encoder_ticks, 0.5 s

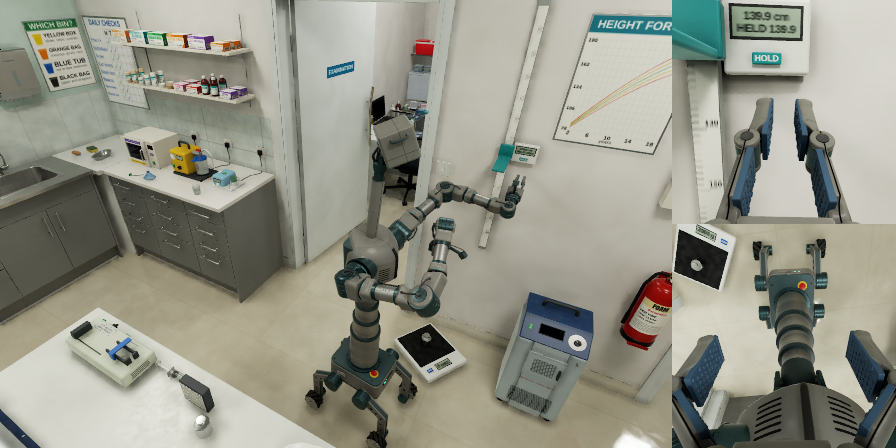R joints 108 7 -61 105 -66 115 -73, 312 33 1171, 0 0 -100, 0 -100 0, 96. L joints -24 114 25 85 -2 -98 88, 441 746 1344, -3 92 39, 100 5 -2, 18. Torso joints 321. Base. Camera 668 -1205 2186, -49 69 -54, 82 58 0
3276,2132,1355,3245,1295,3353,1215,96,1779,3340,2331,3018,2030,935,3051,18,321,0,0,2048

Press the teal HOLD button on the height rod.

3276,2131,1355,3245,1294,3353,1215,96,1770,3329,2333,3107,2019,892,3076,96,321,0,0,2048
